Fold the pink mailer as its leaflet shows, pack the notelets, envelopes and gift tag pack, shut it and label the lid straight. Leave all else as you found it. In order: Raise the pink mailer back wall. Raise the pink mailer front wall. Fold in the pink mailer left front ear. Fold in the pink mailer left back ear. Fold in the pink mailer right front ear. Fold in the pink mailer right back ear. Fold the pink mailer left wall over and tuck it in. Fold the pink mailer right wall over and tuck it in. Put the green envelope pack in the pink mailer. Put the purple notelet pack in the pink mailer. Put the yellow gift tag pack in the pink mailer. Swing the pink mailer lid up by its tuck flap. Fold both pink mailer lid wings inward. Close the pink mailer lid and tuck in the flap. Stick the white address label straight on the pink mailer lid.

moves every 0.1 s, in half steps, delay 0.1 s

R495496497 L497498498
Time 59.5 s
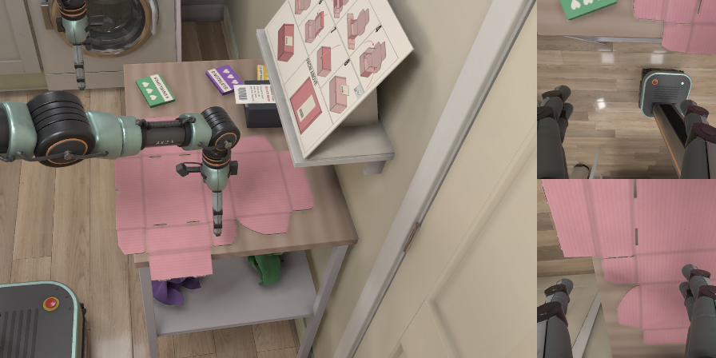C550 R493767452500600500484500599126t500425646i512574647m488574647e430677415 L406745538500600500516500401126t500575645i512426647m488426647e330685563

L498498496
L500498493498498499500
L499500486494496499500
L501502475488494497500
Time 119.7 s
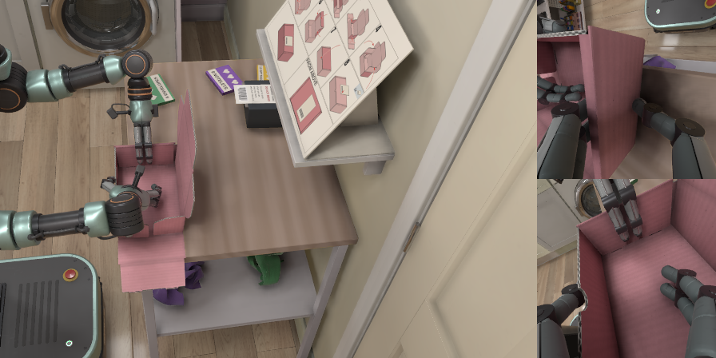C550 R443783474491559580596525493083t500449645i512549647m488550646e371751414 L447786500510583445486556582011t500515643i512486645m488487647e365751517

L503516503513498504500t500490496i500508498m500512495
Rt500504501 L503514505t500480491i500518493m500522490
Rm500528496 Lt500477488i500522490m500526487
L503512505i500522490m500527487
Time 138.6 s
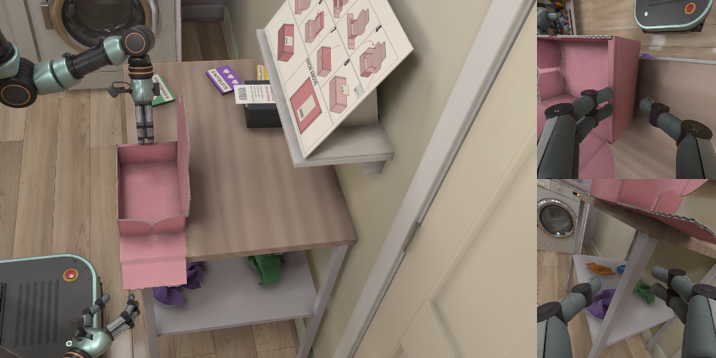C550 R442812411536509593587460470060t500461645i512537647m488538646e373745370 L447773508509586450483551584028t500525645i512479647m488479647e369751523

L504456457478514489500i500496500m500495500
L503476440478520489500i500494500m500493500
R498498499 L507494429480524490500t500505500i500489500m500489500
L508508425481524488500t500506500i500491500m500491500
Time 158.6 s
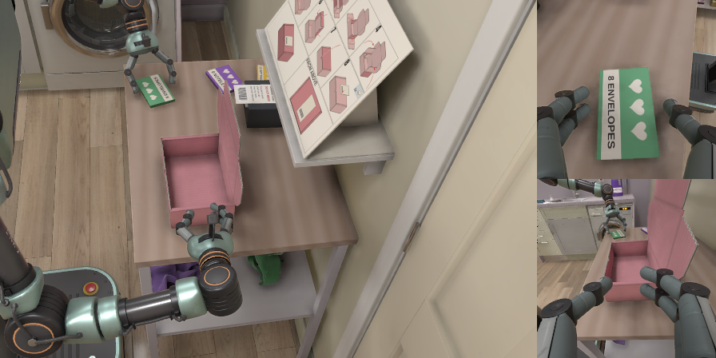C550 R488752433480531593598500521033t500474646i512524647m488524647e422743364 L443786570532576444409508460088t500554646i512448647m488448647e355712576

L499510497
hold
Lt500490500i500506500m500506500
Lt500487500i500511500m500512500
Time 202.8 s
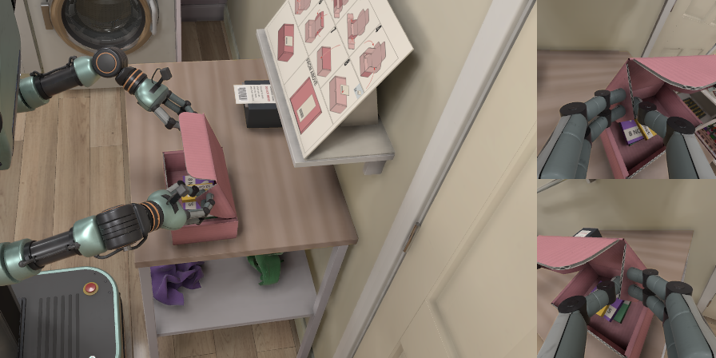C550 R486752444562539568564524427002t500489646i512509647m488509646e374749390 L475753497584540463470476408003t500511647i512491646m488492647e351749502

R472536495508500461500 L473536493508502461500
R480534498505498464500 L478534495509502465500
R484534499505498466500 L482534496510502468500
R486534498503498465500 L486534498512502468500
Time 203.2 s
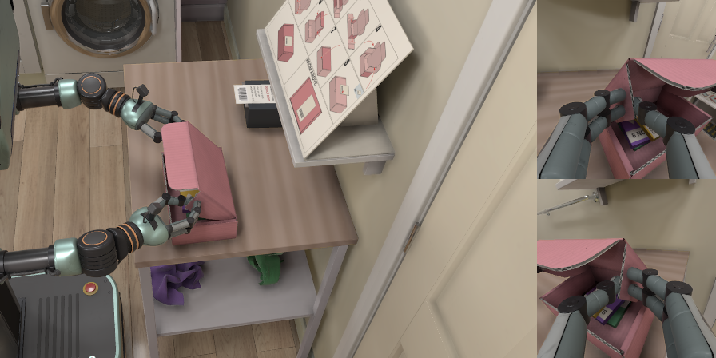C550 R480759443571516569568511428003t500489646i512509647m488508647e361744388 L469759496592516465466489407003t500512647i512491646m488492647e338744499

R487536496502498467500m500496499 L486536498512502468500m500507498
R490526497500498475500t500503498i500498499m500498499 L490526499508502475500t500497499i500501500m500503499
Rt500499500i500501500m500501500 Lt500501500i500499500m500499500
Rt500498500i500503500m500502500 Lt500502500i500498500m500498500
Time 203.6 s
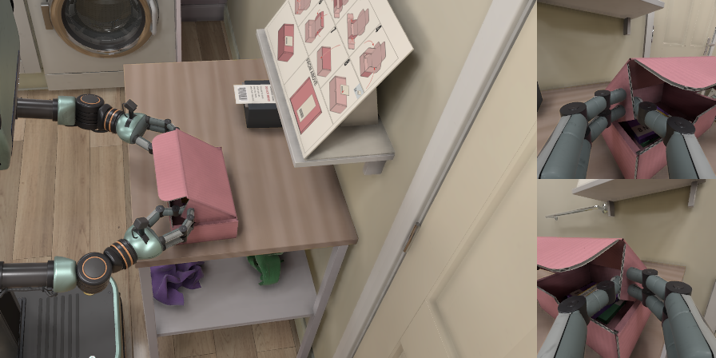C550 R478765442572500569569497428002t500489646i512508647m488508647e361743386 L466766496594500465465503406003t500512647i512492646m488492647e337743500

Rt500497500i500504500m500504500 Lt500503500i500496500m500496500
Rt500496500i500505500m500504500 Lt500504500i500495500m500496500
Rt500492500i500510500m500510500 Lt500509499i500489500m500489500
Rt500491499i500510500m500511500 Lt500508499m500487499
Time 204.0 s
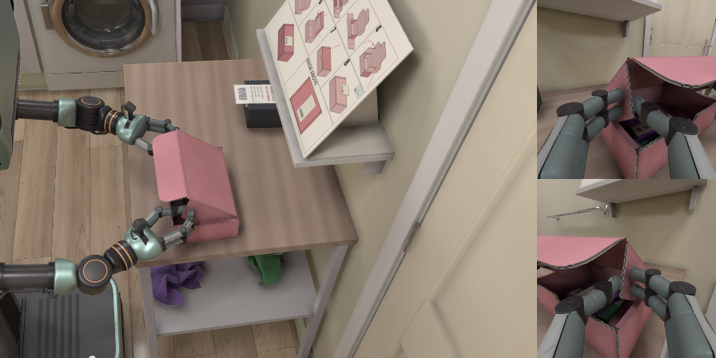C550 R477766442572499570570496428009t500486646i512512646m488512647e361743386 L466766496593498465465504407009t500515647i512488646m488489647e337743501

Rt500494499i500507500m500508500 Lm500492500
Lm500497500
Rm500501500 Li500499500
R496498499 L496500499
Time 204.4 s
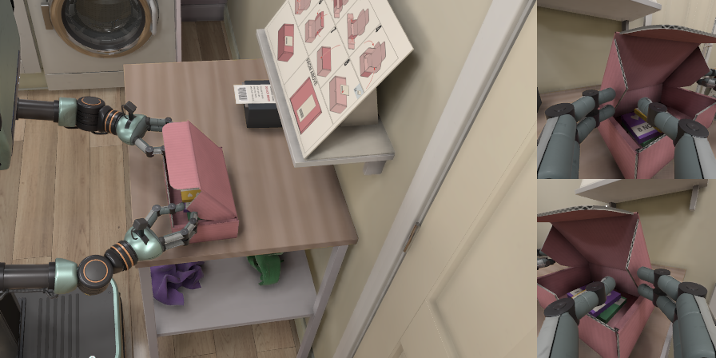C550 R478766442572499570570496428026t500478646i512521647m488521647e361743386 L466766496593498464464504407027t500522646i512479646m488478647e337743501

R489498496 L490500499
R467500485501498498500 L464498501500502500500
R440498471501494498500 L434496504502506501500
R443496455500482500500 L431496520501518498500
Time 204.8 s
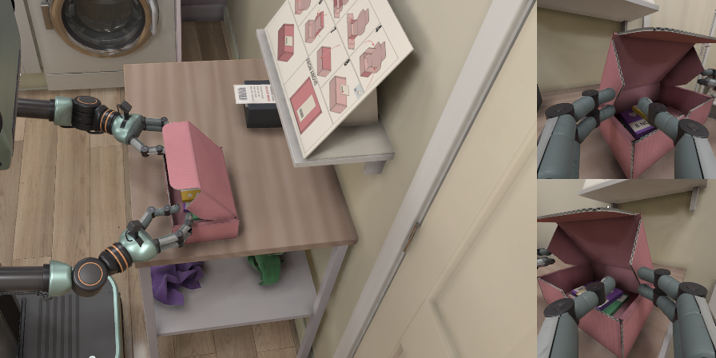C550 R473766440571499571570496429026t500478645i512521647m488521647e359742385 L462766496593499463464504407027t500523646i512479646m488479647e335742501

R471492445500466500500 L452494539501534498500
R500494448500460500500 L477494547500540500500
R510498469502476501500 L495496530499524502500
hold
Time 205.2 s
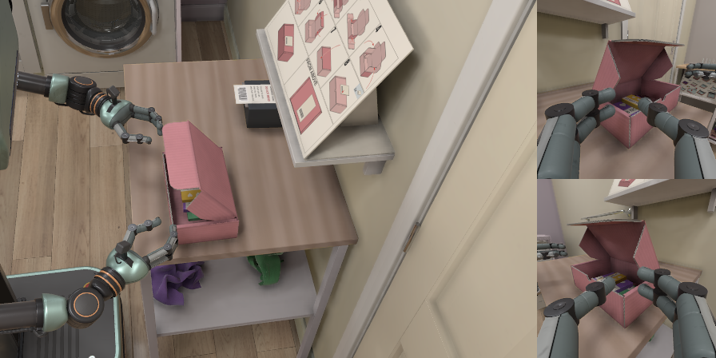C550 R467765430553499584584496447026t500478645i512521647m488521647e364738361 L452765503583499444444504417027t500523646i512479646m488479647e330738525

hold
L496498499
R496498499
hold
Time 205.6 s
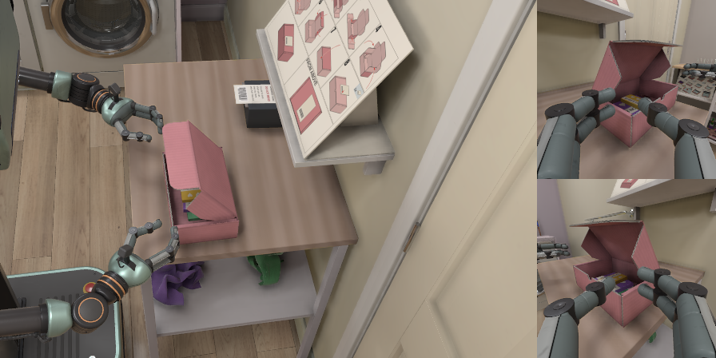C550 R467765430553498585585496447026t500478645i512521647m488521647e366737358 L452765503582499443443504418027t500523646i512479646m488479647e330737528

L502502501
L502500501
hold
L500498500
hold
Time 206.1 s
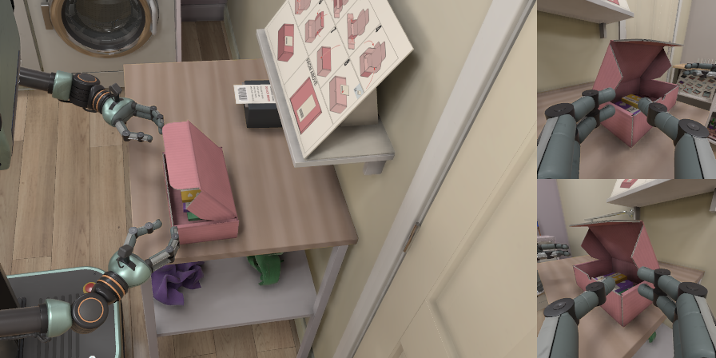C550 R467765430553498585585496447026t500478645i512521647m488521647e366737358 L453765503582499443443504418027t500523646i512479646m488479647e331737528

R502498501t500498500i500502500m500501500 Lt500501500i500499501m500499500
R519494491494480500500t500490500i500510500m500510500 L516476509507510498500t500509500i500490501m500490500
R547488477483452501500t500483500i500517500m500517500 L537442522518522497500t500516500i500483500m500483500
R571486474480440510500 L555424526526530498500
R583486484483446522500 L557424518528530498500
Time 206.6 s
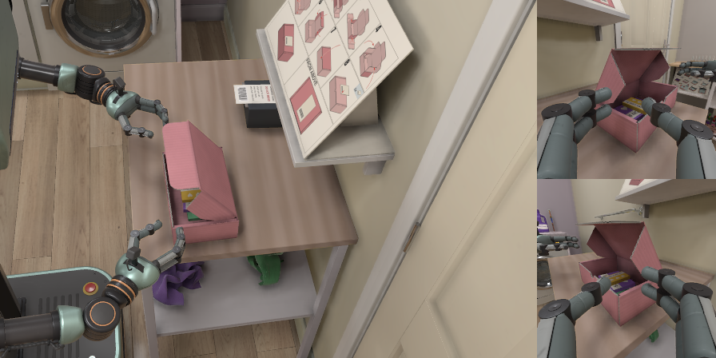C550 R471763428539503592592493461042t500469646i512529647m488529647e377738351 L455759505578501437437509423042t500530646i512471647m488471647e334737537

R584486499485454533500t500497500 L551426510527532496500
R584486514487460542500 L543428503527534496500i500499500
R583488528487466548500 L542432494529536495500
R580492538486472550500 L538440479531536495500
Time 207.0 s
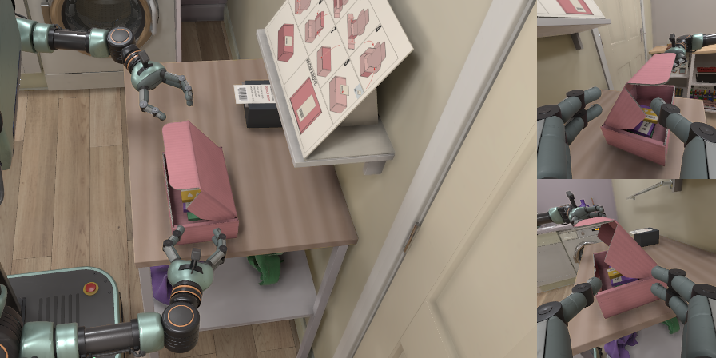C550 R488762427502517598599513495060t500461646i512538647m488538647e409742356 L466744507561514422422524443059t500538646i512462647m488462647e351735553

R574496544484476550500 L535448461530534497500
R561498551485480548500 L530458451526528498500
R545502563483484547500 L522472444516520497500
R532506571480486548500 L514484444509512499500
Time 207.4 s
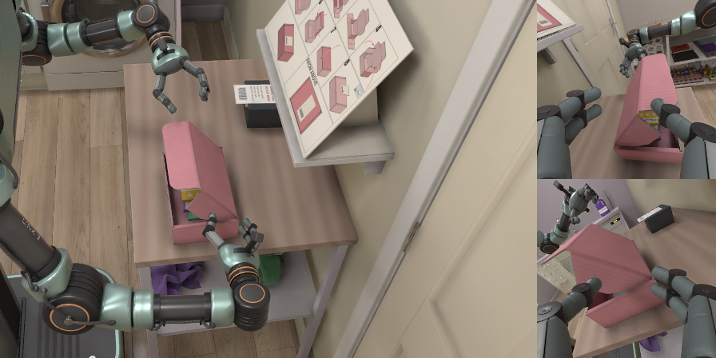C550 R503761436477523595587548510060t500461646i512538647m488538647e438739376 L474734500542530414412536469059t500539646i512462647m488462647e374742548

R519510579482490545500 L510492449504506499500
R509512585484494537500 L508498454
R503516589485496533500 L508504456
R492516577490500520500 L506510454
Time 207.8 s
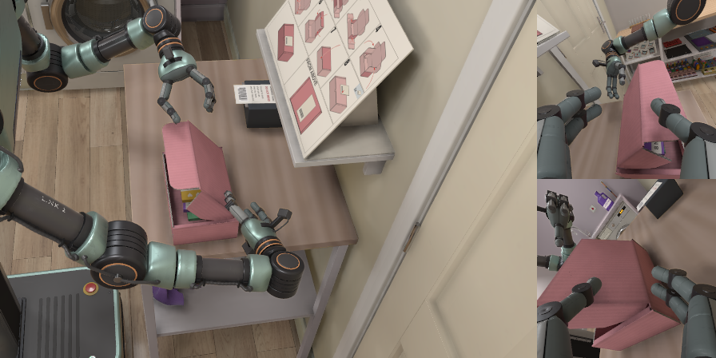C550 R508764453461523589566574509060t500461646i512538647m488538647e454728393 L477733489537533413410538476059t500539646i512462647m488462647e384748532

R481516565494502506500 L506518449
R466518554497502501500 L492526460
R460512540500500500500 L473528479501500498500
R469506524502500501500 L463532490501500496500
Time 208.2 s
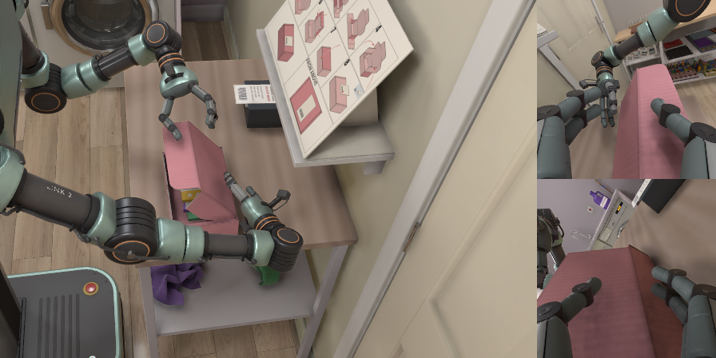C550 R505768467459524588559581505060t500461646i512538647m488538647e455727402 L478737480537533413410537476059t500539646i512462647m488462647e385751518

L466536495502500494500
R497498501 L476542497502500492500
L487546496503500490500
L492546498503500490500t500501499
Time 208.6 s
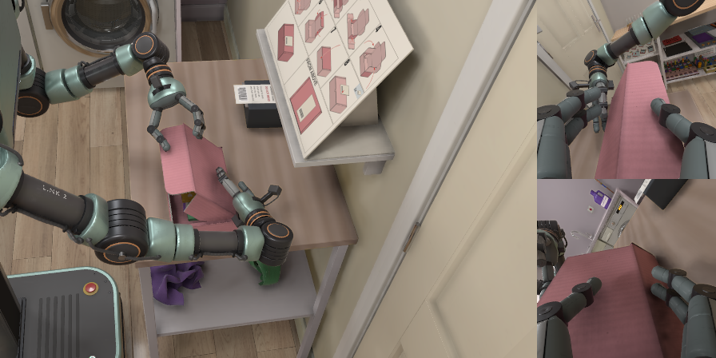C550 R501769470459523588559581506060t500461646i512538647m488538647e451730404 L472744479538533414412541476059t500538646i512462647m488462647e375752516

L494546498502500488500
R496498499 L496546499502500486500
R494498498 L498544499504500487500
R492498498 L508542502504500487500
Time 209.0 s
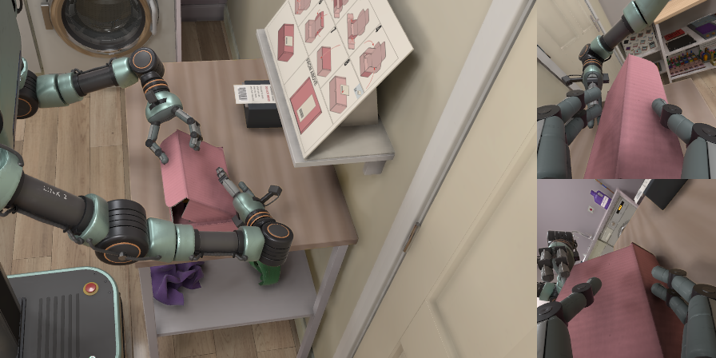C550 R502769470459523588559581506060t500461646i512538647m488539647e451730404 L471754478541531414416549477061t500540645i512462647m488462647e370752514

R492498498m500499500 L516540503504500489500
L511540504504500489500
R494500500m500497500 L499540502503500490500t500498501
R491500516 L491528520502500492500t500497501
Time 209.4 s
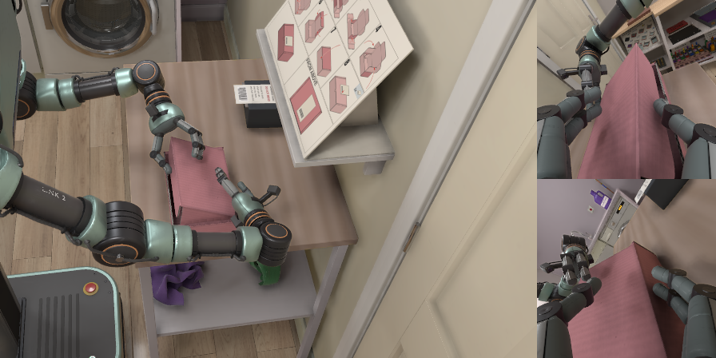C550 R501768470459524588559580506061t500461646i512538647m488540647e450731403 L473763479543529415420556479062t500541645i512462647m488462647e370752513

R485500535499502502500m500496499 L491510543501502496500
R482498549 L491502560501502498500t500497500
R482500551499502502500m500495500 L492500565501502498500t500498500
R482500551499504502500m500495500 L492500565501502498500
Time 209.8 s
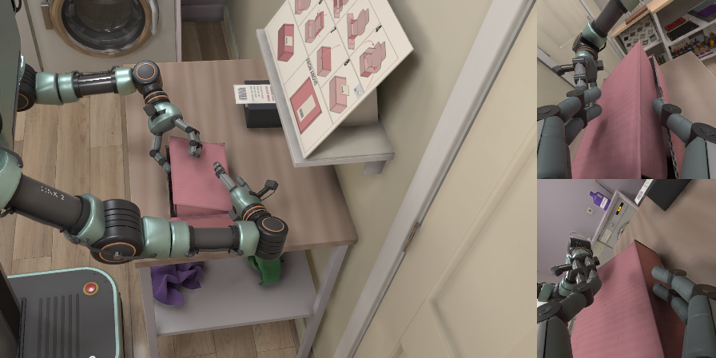C550 R500768475460524589559580505061t500461646i512538647m488540646e449732406 L471766486543529414421558480060t500539646i512462647m488462647e367751522

R481500546m500494500 L493500561501502498500
R486498531 L496500539501502498500
hold
Rm500494500
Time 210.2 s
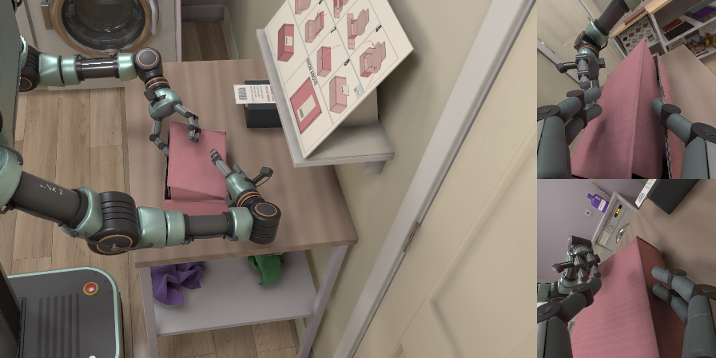C550 R497769484462524589559580504061t500461646i512538647m488540646e446733411 L469767497541528413421558482060t500539646i512462647m488462647e367748534

hold
Rm500493500 L503500499502498501500
L496496499501498517500
L490494499499500535500t500499500
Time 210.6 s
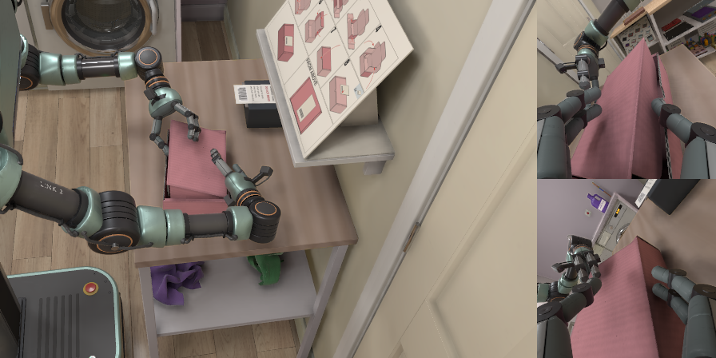C550 R497769485462524589559580504061t500461646i512538647m488540646e446733411 L469767497541529413420558482060t500539646i512462647m488462647e367748534

L492500499496500551500
Rm500494500 L494508498496500560500t500499500
L497512497498500560500
R496496499m500496500 L501512498498500552500t500501500
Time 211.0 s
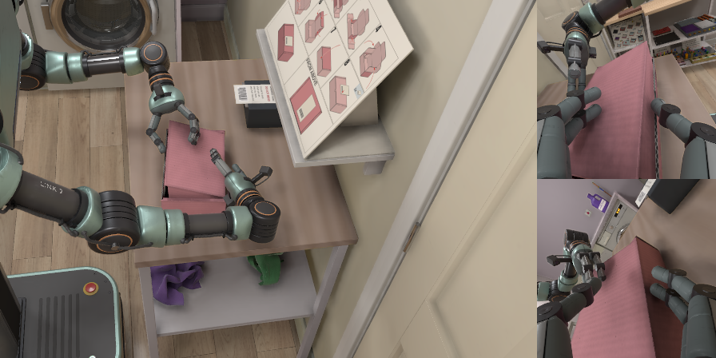C550 R497769485462524589559581504059t500461646i512538647m488537646e446733411 L467767498529539413406529481059t500538646i512462647m488462647e372748534

R502480494 L503510499498500539500
R506462487m500497500 L501510498498500527500
R510450480m500499500 L499506497500500515500
R510454480501500498500m500503500 L496500499
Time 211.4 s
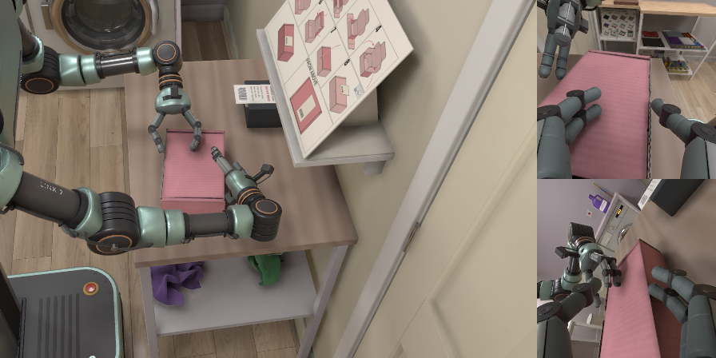C550 R498765484461524589559581504058t500461646i512538647m488534647e445733410 L468770497517544412402500481060t500539646i512462647m488462646e379748533

R507468479504500487500m500504500 L498480499m500501500
R502488480507500473500 L501452503502500501500t500497500i500503500m500504500
R496496480507502464500 L516434530507498483500t500488500i500512500m500512500
R494496479507502464500 L529438566515496465500t500488500i500512500m500512500
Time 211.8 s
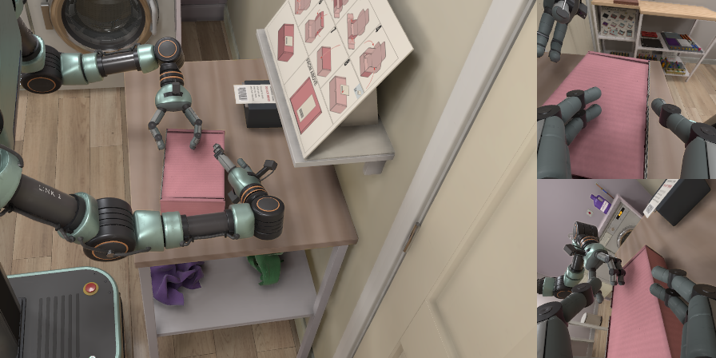C550 R500759480464525590566575505059t500461646i512538647m488537647e444736408 L468766498516545412402498481059t500539646i512462647m488462646e380748534

R491498481507500464500m500501500 L534450591519494454500t500488500i500512500m500512500
R493498481507500464500 L529464600520492450500t500492500m500508500
R496498480507500464500 L519482607523492448500t500492498i500506499m500506499
R494496479507500464500 L507498609523492448500t500497500i500503500m500502500
